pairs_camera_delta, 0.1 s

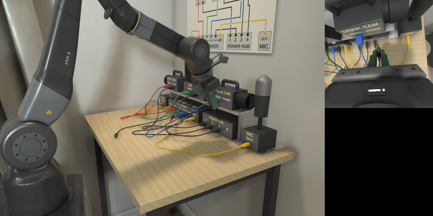R 184 -12 859, 38 76 54, 41 38 -83, 11. Base. Camera 375, -3 -96 -27

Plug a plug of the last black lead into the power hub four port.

position x=+10 y=+48 z=+10 rotation rx=+0.2 ry=-2.2 rz=-0.8 grip=-11 | base forward=+0 left=+0 turn_left=+0.0
